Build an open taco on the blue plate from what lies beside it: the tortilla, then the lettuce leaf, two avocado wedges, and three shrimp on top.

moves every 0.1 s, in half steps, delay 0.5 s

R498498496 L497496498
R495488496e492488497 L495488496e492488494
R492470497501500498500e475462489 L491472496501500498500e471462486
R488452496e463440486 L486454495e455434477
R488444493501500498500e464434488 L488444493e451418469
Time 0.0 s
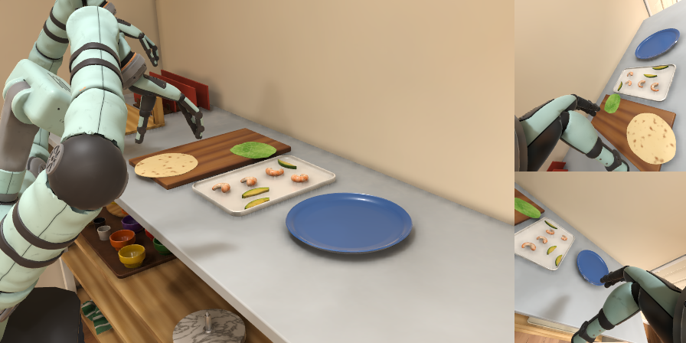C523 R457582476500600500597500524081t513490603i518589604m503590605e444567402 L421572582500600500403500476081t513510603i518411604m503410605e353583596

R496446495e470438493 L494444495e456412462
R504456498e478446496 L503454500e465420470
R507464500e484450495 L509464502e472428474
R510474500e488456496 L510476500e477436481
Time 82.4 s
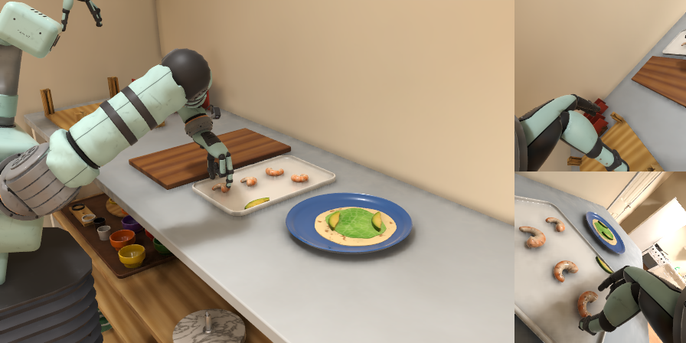C523 R471634545500600500562501421034t513507605i513571606m505537562e463560495 L377555634500600500419500442081t513510603i518411604m503410605e297551603

Ri499500500
Rt499502500i499497500
Rt500504500i500495500
Ri500495500
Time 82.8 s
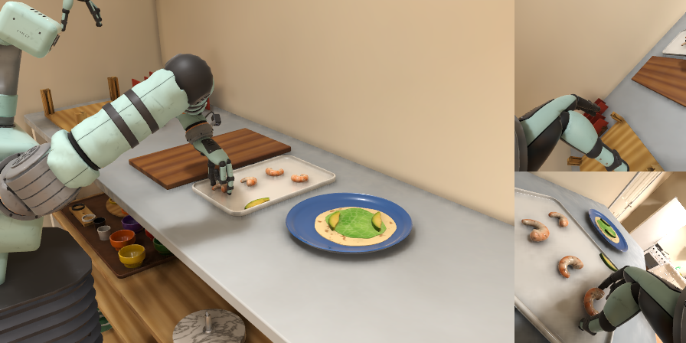C523 R471638545500600500562500421034t513507605i513572605m505537562e464563497 L376555634500600500419500442081t513510603i518411604m503410605e297550603

hold
Rt500504500i500495500
hold
Rt500504500i500499500
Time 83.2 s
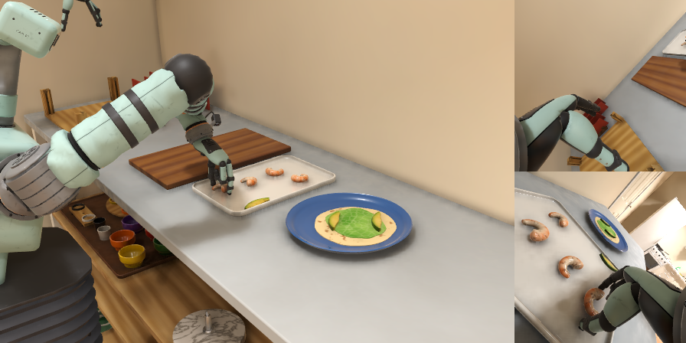C523 R471638545500600500562500422034t513507605i513571605m505537562e464563497 L377555634500600500419500442081t513510603i518411604m503410605e297550603

hold
Rt500504500
R499502496500500500500
Rt500504500
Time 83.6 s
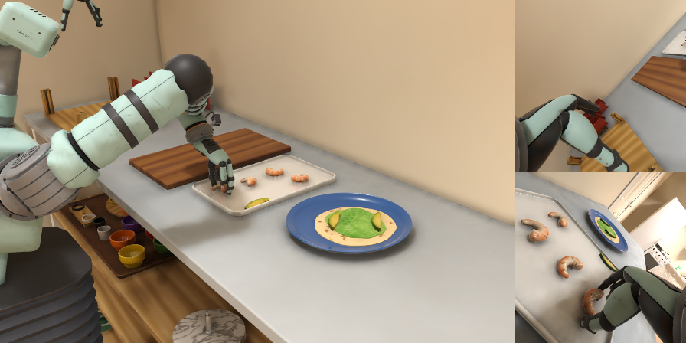C523 R471638545500600500562500421031t513510605i513570605m505537562e464563497 L377555634500600500419500442081t513510603i518411604m503410605e297550604

hold
R501502496i500499500
Rt500500499
Rt500505499i500494500m500500499
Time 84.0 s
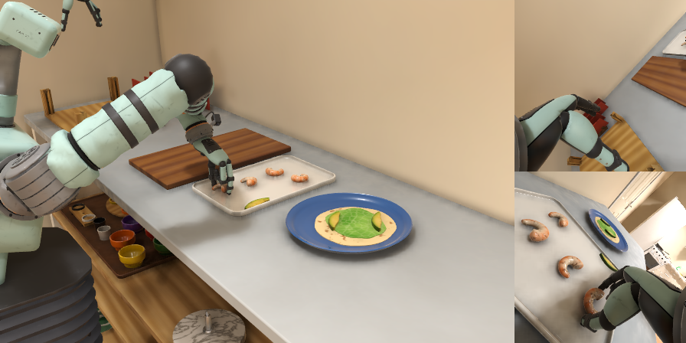C523 R471638545500600501562500422029t513511605i513570605m505537562e464563496 L376555634500600500419500442081t513510603i518411604m503410605e297550604

Rt500509499i500490500m500500497
R500498498t500511499i501488499
R500480498i501488499m500500497
R503458495t500510498i501488498m500500497
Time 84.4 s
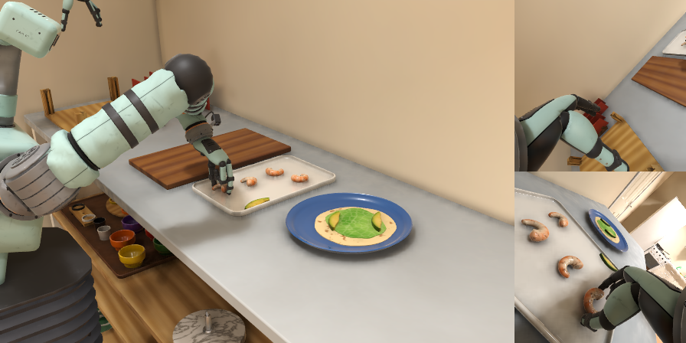C523 R471638545500600501562500422029t513512605i513570605m505537562e464563496 L376555634500600500419500442081t513510603i518411604m503410605e297550603

R515442483500494500500
R530438470500488502500t501511498m500500497
R555448454500482500500i501490499
R575464440500480500500m500500498
